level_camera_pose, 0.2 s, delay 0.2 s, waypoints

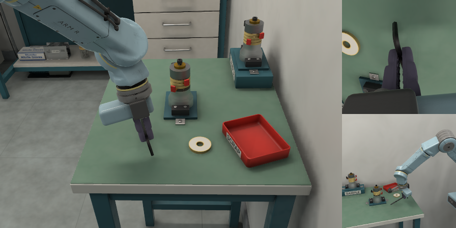R -69 448 537, 18 97 -15, -96 14 -23, 5. Camera 504, -2 60 80, 100 4 0
R483612384518597485404514477005

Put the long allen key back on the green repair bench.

R482617383516597484402514488002
